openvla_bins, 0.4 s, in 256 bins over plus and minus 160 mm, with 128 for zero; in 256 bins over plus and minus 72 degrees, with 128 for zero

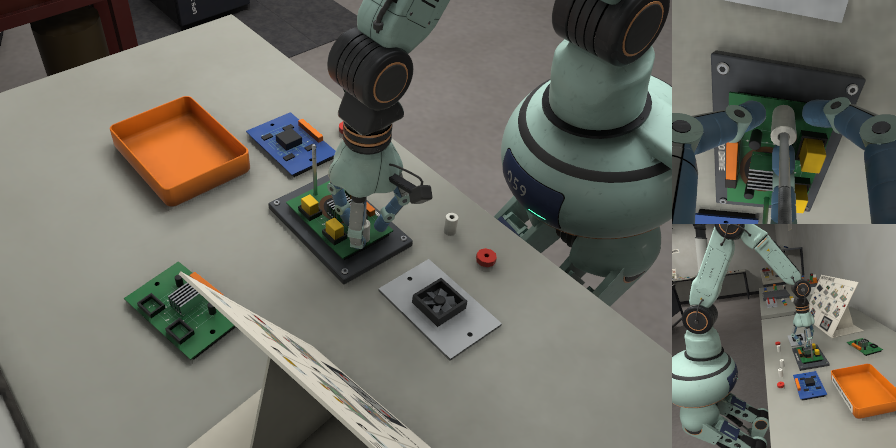R 38 3 971, 0 71 70, -96 19 -20, 32, tips 0 -24 146, 21 12 147, -21 12 146. Base. Camera 732, 0 -71 -70

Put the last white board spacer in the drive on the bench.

128 128 128 128 128 128 42 128 131 129 124 126 128 131 126 129 128 128 128
